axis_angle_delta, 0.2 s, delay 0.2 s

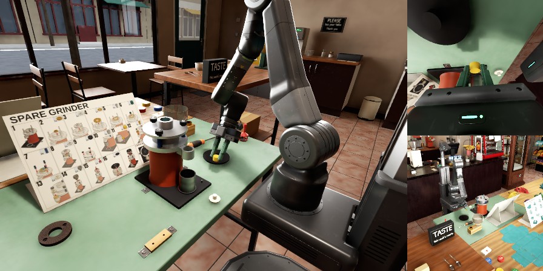R 370 -15 73, -2 50 -87, -100 -3 1, 25. Base. Camera -53 606 515, 56 -71 -43, -77 -64 5

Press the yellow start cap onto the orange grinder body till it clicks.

position: -2.7 7.2 -1.2; rotation: -0.01 0.00 -1.00 15.9; gripper: 0.0
base: 0.0 0.0 0.0
